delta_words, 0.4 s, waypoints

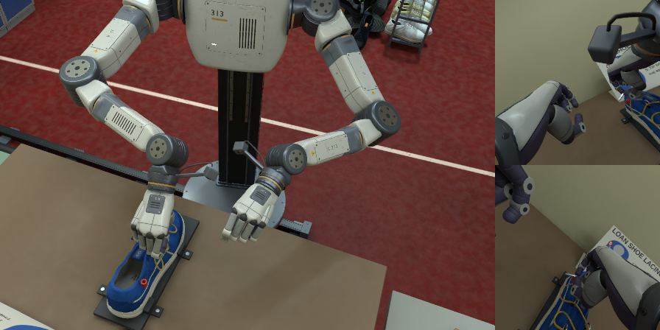R -151 918 530, -4 95 -30, -17 -30 -94, 0, tips 17 37 106, 19 52 108, 6 44 66, -10 42 59, -21 41 53. L -9 876 540, -44 76 -48, 27 62 74, 5, tips 17 -33 106, 18 -61 108, 7 -43 74, -10 -41 67, -21 -39 60. Base. Camera 1945, 3 76 65, 100 -4 0

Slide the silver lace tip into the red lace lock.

R left 11 up 4 near 12 tipnear 1 ccw 5 tipleft 18t500502499i500497498m500500500r500500500l500500500 L right 12 up 5 away 1 tipaway 0 open 1t500500500i500500500m500500500r500500500l500500500
